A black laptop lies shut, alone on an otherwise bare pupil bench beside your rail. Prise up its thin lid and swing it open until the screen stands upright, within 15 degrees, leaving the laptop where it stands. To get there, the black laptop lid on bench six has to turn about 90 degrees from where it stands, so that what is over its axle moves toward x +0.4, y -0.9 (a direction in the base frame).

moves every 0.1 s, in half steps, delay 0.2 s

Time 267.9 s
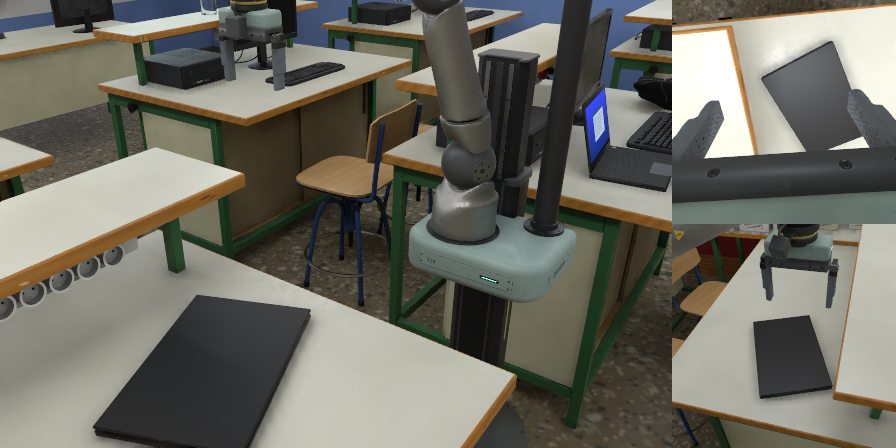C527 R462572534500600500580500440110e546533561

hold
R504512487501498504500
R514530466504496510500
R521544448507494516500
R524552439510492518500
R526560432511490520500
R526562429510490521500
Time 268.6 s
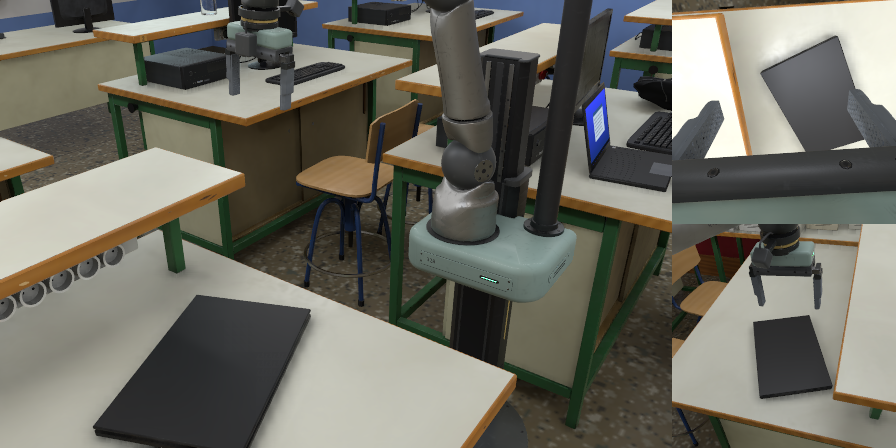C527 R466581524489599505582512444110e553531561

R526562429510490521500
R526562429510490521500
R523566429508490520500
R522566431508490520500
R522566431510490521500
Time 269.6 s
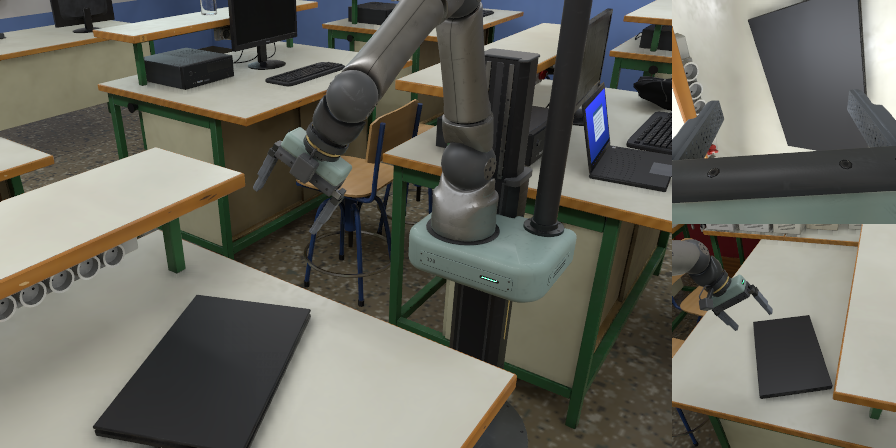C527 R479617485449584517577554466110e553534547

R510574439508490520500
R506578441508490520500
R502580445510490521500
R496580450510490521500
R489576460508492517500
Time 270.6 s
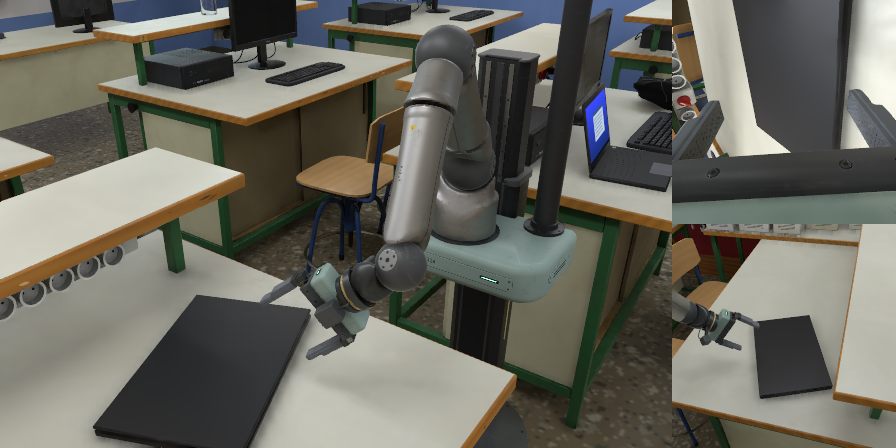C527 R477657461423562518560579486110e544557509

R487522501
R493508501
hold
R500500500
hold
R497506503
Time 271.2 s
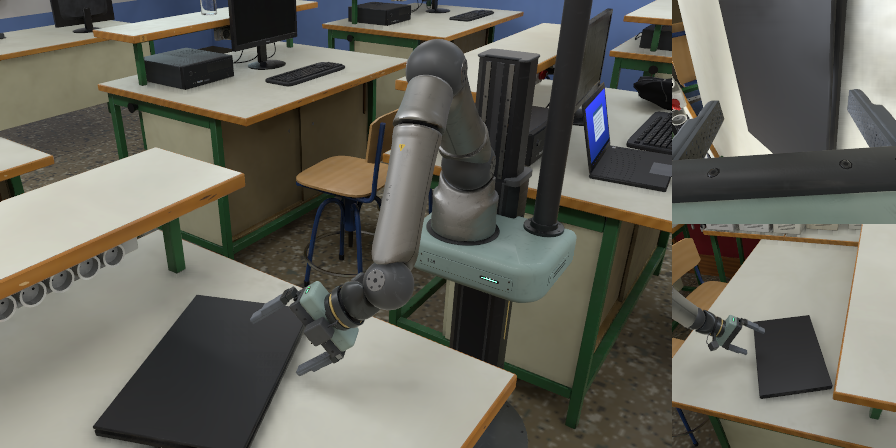C527 R473663461423562518560579486110e541560507

R491514506
R486520506
R483520506
R482516504
R484510504
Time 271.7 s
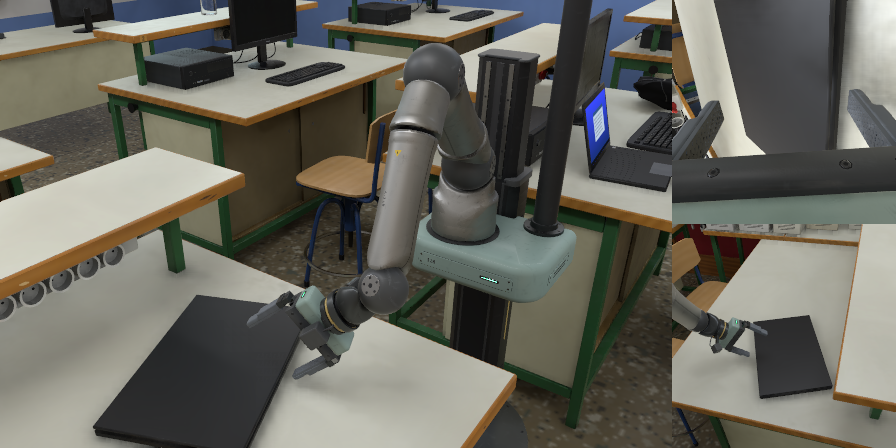C527 R471666462423562518560579486110e539562506

R489504503
R492502503
R492500503
R492500503
hold
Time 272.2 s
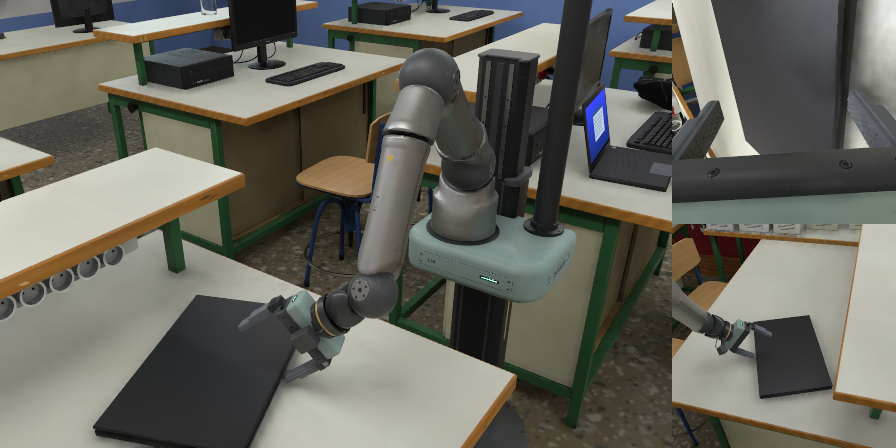C527 R467668463423562518560579486110e537563505

R496500501
R497500500
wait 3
R496500501
R494500503
hold
hold
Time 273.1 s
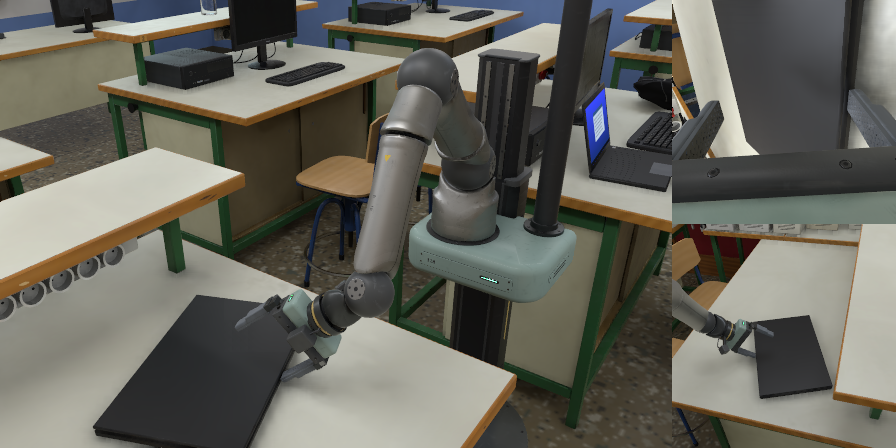C527 R467668463424562518560578486110e537563506

hold
R494498500
R494496500
R496496501
R496496501500498503500
R496496501
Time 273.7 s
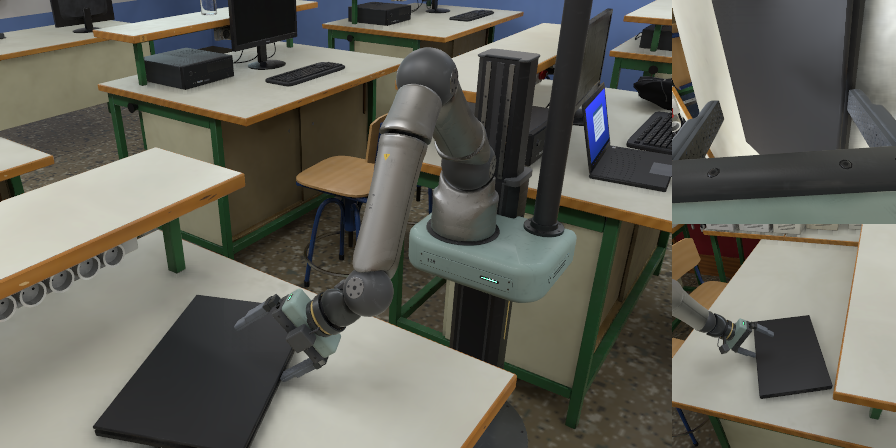C527 R466667463424562518561578486110e537563506

hold
R496494501
R496492501
hold
R496490501
R496490501
R496490501
R496490501
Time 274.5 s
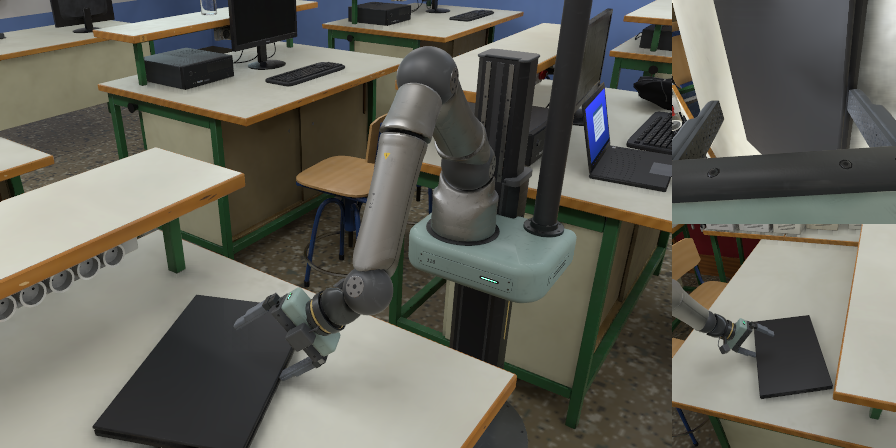C527 R466667463424562517561578486110e537562506

R496490501
R496490501
hold
hold
hold
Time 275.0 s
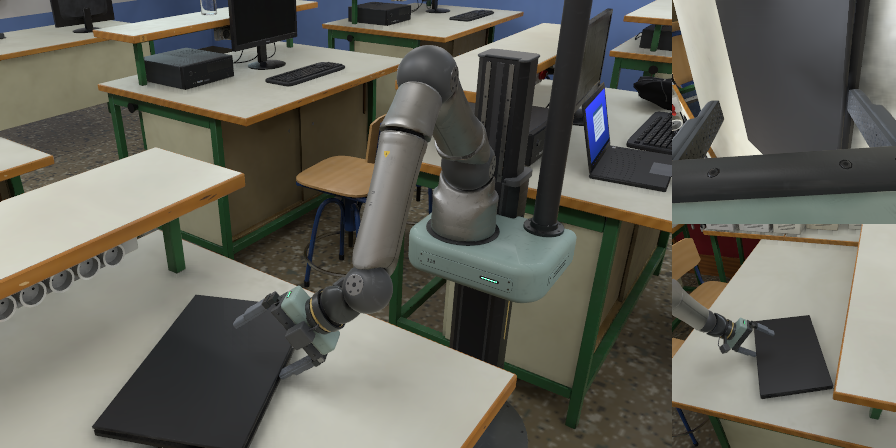C527 R466666463424562517560578486110e537562507

R496492501
R494490500501502501500
hold
R496490501
R496488501
R496486501
R496488501
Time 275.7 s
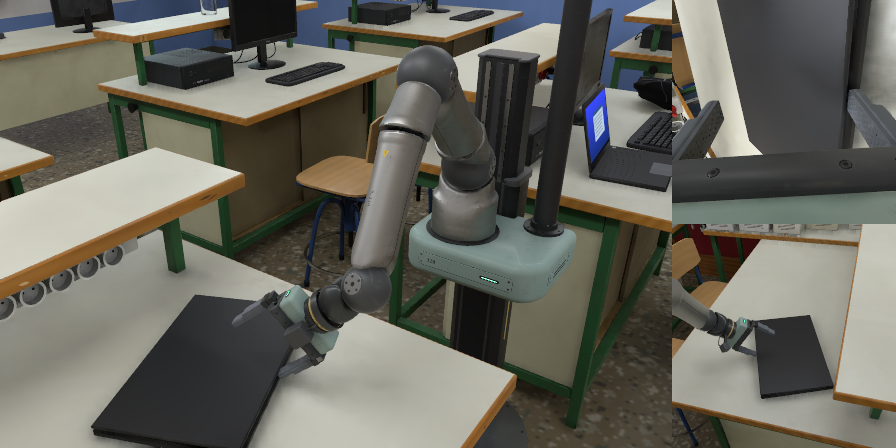C527 R465666463424562518560578486110e537562507

R496488501
hold
hold
hold
R497498500
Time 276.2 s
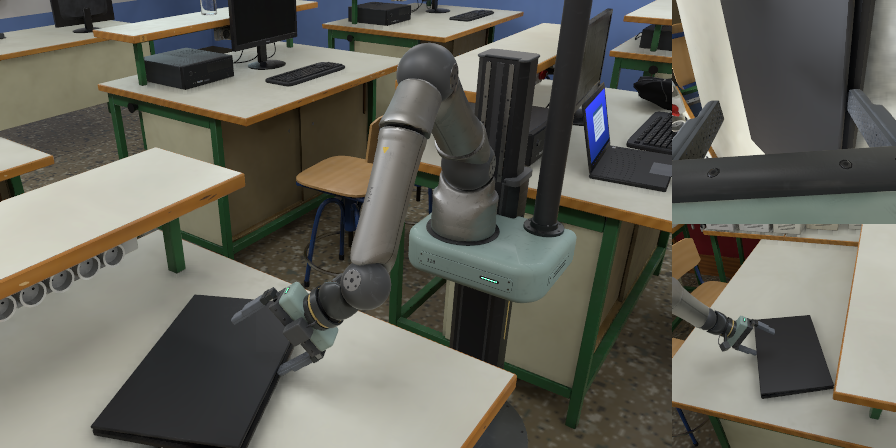C527 R465664463424562518560578486110e537561507

R497504500
R497506500
R497506500
R496502501
R496500501
R496496501
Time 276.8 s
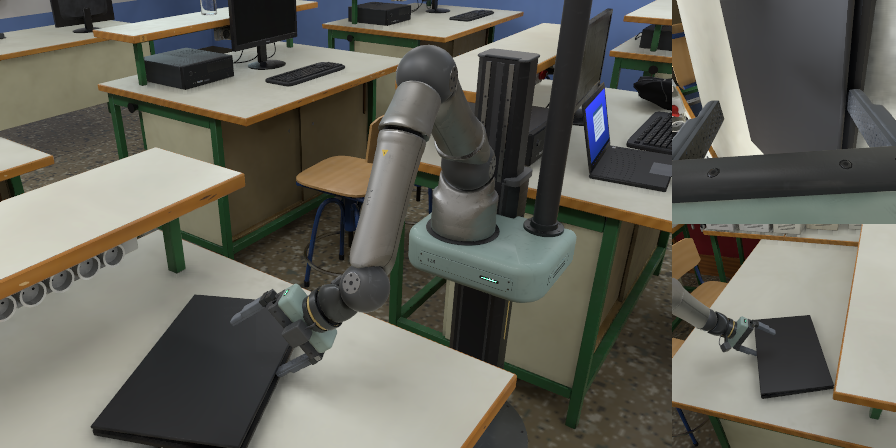C527 R465665463423562518560579486110e537562507

R497490500
R497484500
R497474500
R497466500
R496458501
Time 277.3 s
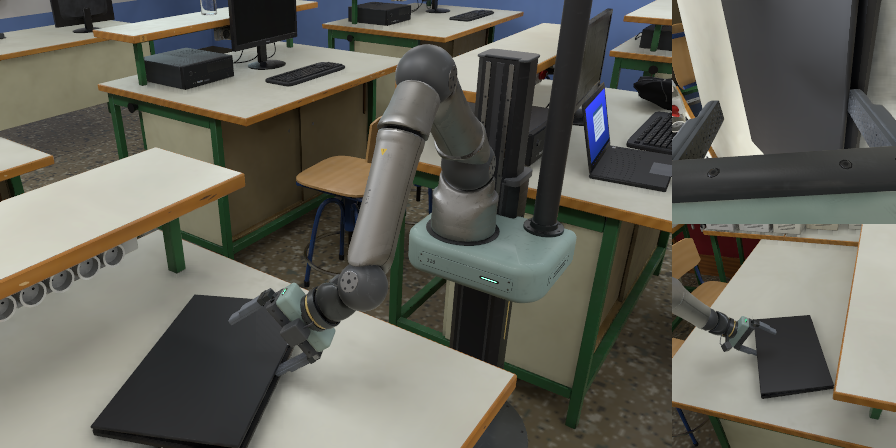C527 R464664463424562518560579486110e537561508

R492450503
R489442503
R483438503
R479436504
R475434506
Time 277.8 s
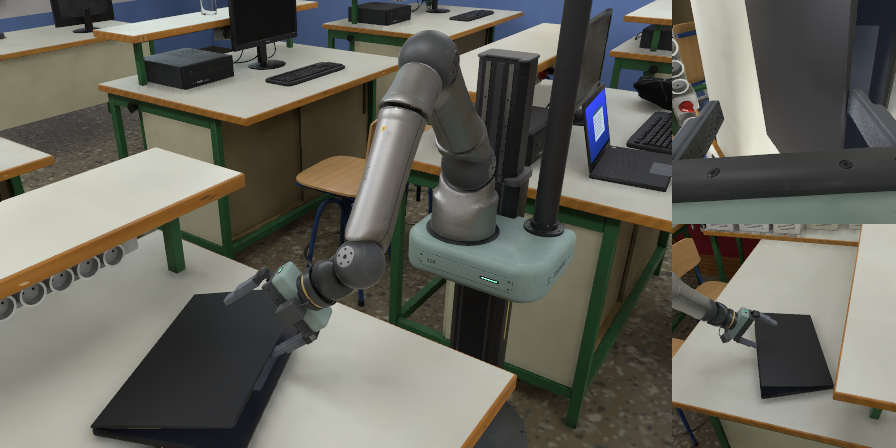C527 R462652464424562518560579486110e538555514

R473436507
R470440507
R470444507
R470452507
R475460506
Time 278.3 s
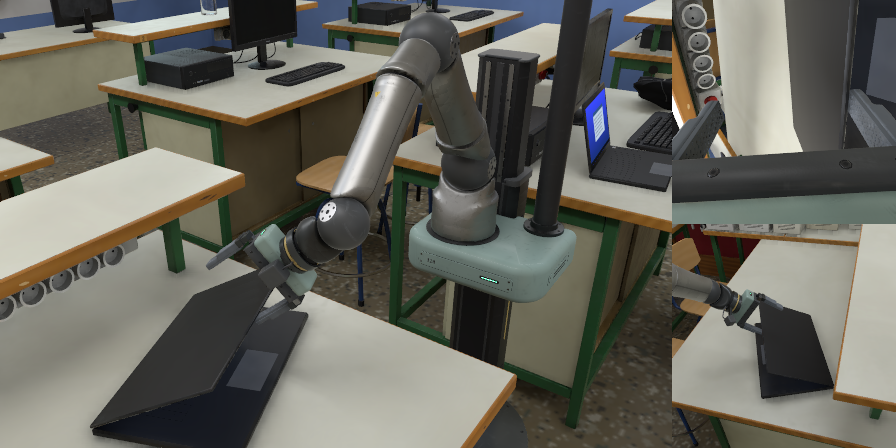C527 R456637465424562518560578486110e539550520

R484474504
hold
hold
hold
R507504499
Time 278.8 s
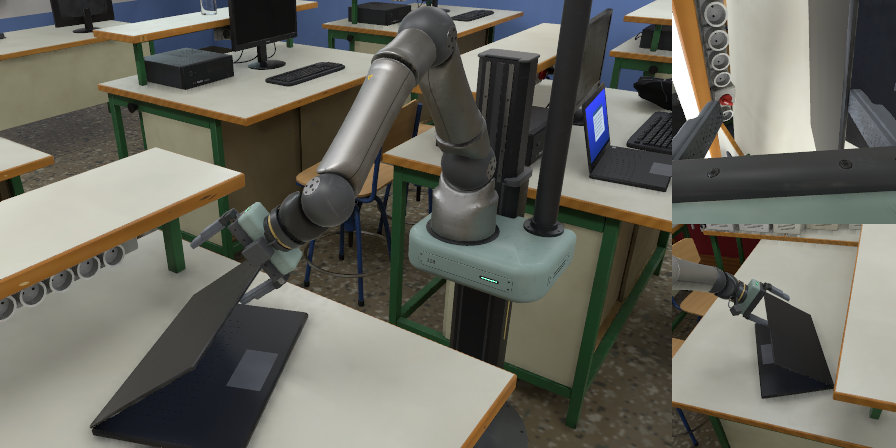C527 R451630466424562518560579486110e538549522

R517512497
R542520495
R564526493500500500460e517494497
R574536497500500500460
R568546506500500500460
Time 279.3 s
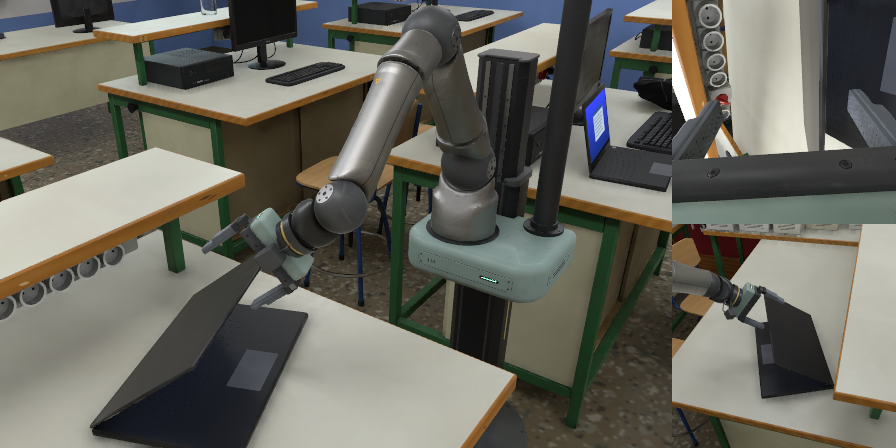C527 R460634465423561518560579486093e541548521

R555558513500500500460
R537564520500500500460
R518570530500500500470
R507570538501500501500
R497570542501500504500
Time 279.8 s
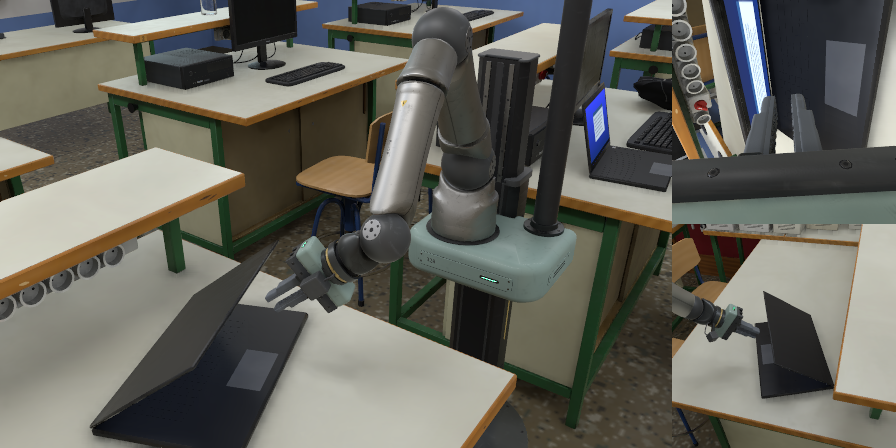C527 R473650470423561518559579486000e544550517

R487570541501500504500
R473566541501500504500
R462562535501500504500
R456550527501500504500
R452538520
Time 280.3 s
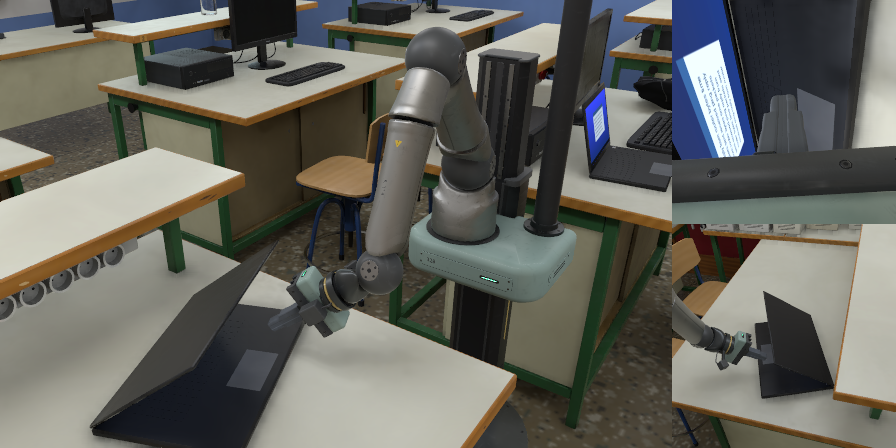C527 R467669481420557519556582487000e539558510

R455526514
R460520511e472518500
R477516506499500496500
R493514501497500489510
R497512500496500482507
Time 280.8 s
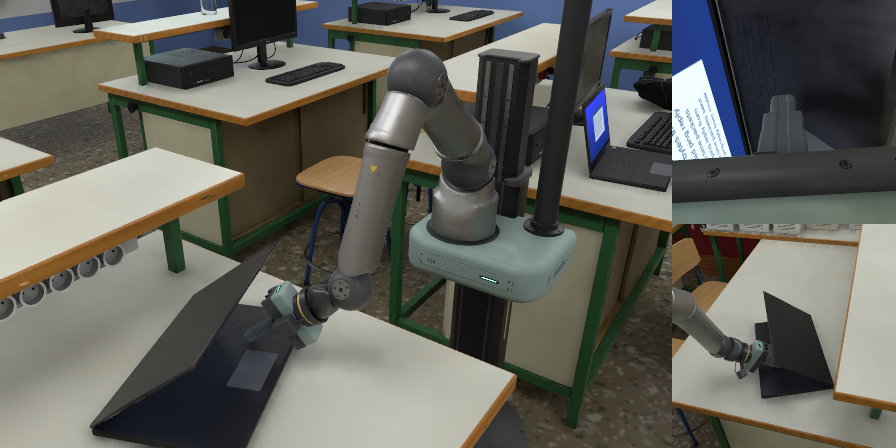C527 R457676485420557519556582487000e532564508

R496516501494500475520
R494520503493500470500
R489516503493500470533
R482510504494500472500
R489520503494498472531
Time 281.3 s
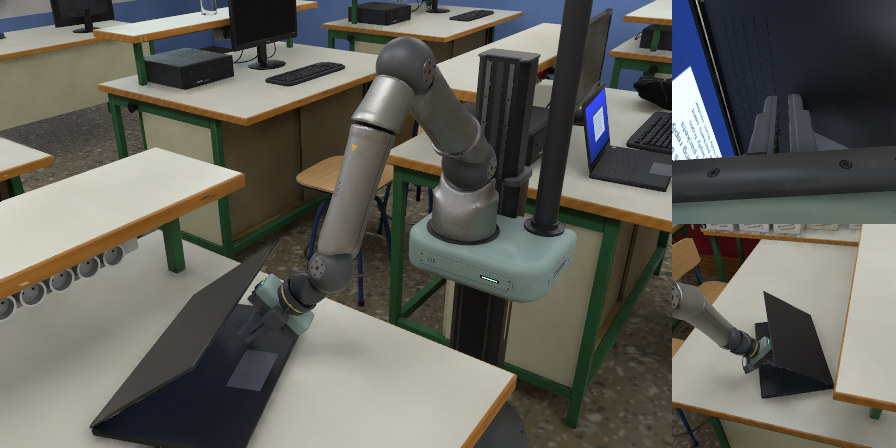C527 R454674485433572516570569483029e527559517

R484520504493500473500
R489526503494500472526
R482522504494500475500
R486530503494500475521
R480526506494500475500
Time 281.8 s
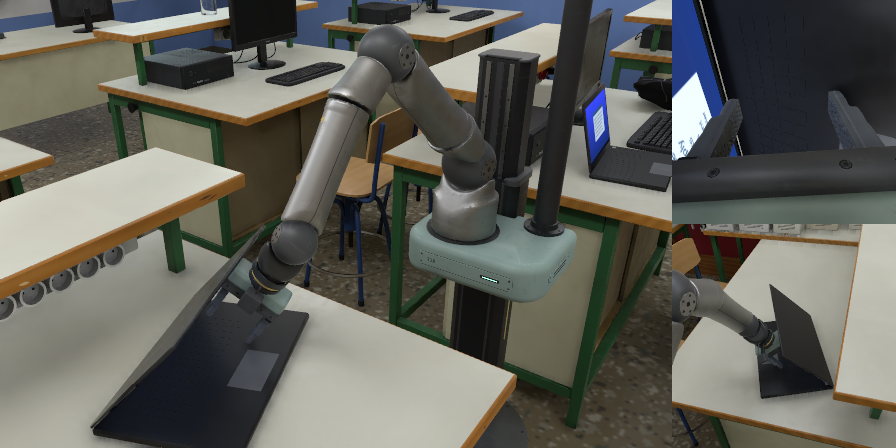C527 R449672487447584513582554480077e519557527

R484532504494500475514
R482530504494500475500
R486534503493500473500
R486536503493500473500
R487536504493500473493
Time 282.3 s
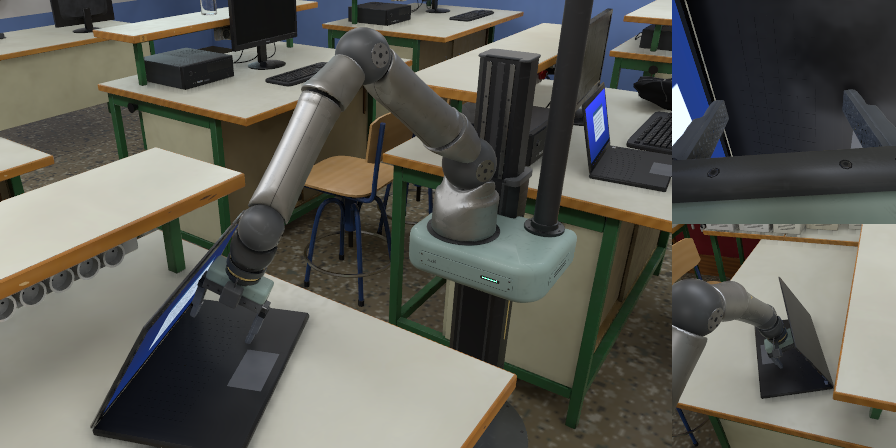C527 R445673487466594508591534479102e509561537

R494538503493500473500
R499534501494502477473
R513534499497502483500
R517528497499502490472
R531528494497502492500
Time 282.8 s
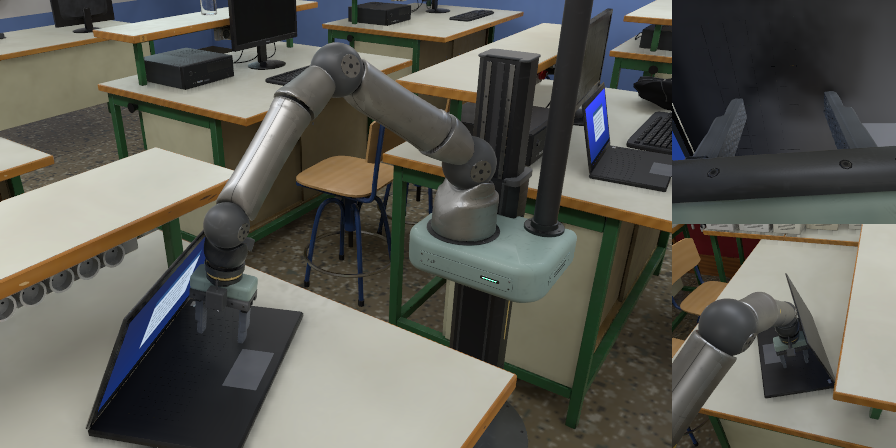C527 R445677487489599502597511478066e499568544

R524526496499502496474
R534526494500500494500
R524524496499500493485
R531526494499500487500
R521524496497500483500
